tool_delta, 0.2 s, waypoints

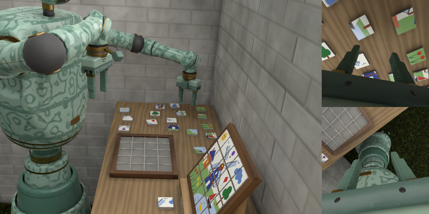R -182 401 1013, 0 100 -1, -35 -1 -94, 60. L 162 633 1518, 0 100 -1, 82 -1 -57, 60. Base. Camera 1504, 2 40 91, 100 -5 0

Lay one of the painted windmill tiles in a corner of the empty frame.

R500500500 L531457512501500470500
